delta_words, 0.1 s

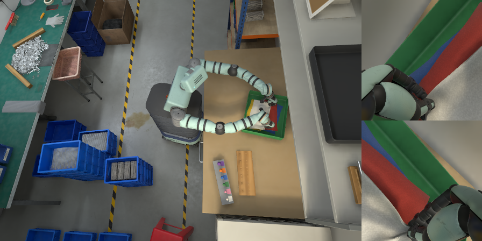R 440 1552 534, -13 99 4, 95 14 -27, 0, tips 14 32 104, 18 40 105, 5 38 105. L 487 1550 713, -13 99 4, -95 -14 28, 0, tips 18 -40 102, 16 -50 104, 4 -33 101. Base. Camera 1592, -12 92 37, 99 13 0

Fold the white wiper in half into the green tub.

R right 1 tipaway 0 open 9t499496500i500513501m498513501 L right 1 down 1 near 1 tipaway 0 open 7t495512503i502500501m499483504 B500500500
